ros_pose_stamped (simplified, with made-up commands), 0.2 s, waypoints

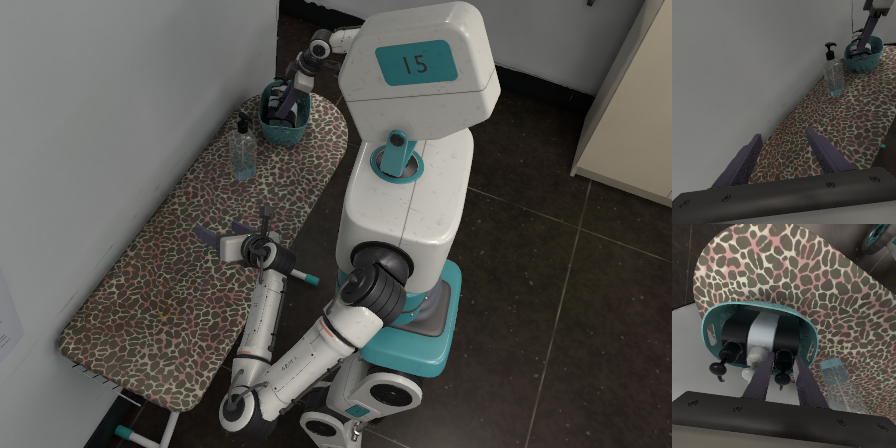R 443 -544 820, 36 8 -93, -23 97 -1, 36. L 429 9 934, 68 -51 -52, -71 -64 -30, 80. Base. Camera 48 920 2207, 8 -62 -78, -96 -25 10
right_pose: {position: {x: 0.4427, y: -0.5443, z: 0.8203}, orientation: {x: -0.114, y: 0.975, z: 0.018, w: 0.188}}
right_gripper: {position: 0.0356}
left_pose: {position: {x: 0.4291, y: 0.0092, z: 0.9338}, orientation: {x: 0.763, y: -0.421, z: 0.485, w: 0.070}}
left_gripper: {position: 0.0797}
base: {forward: 0.0000, left: 0.0000, turn_left: 0.000}

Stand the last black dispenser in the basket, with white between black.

right_pose: {position: {x: 0.4356, y: -0.5457, z: 0.8393}, orientation: {x: -0.113, y: 0.975, z: 0.018, w: 0.188}}
left_pose: {position: {x: 0.4291, y: 0.0092, z: 0.9340}, orientation: {x: 0.763, y: -0.421, z: 0.485, w: 0.070}}
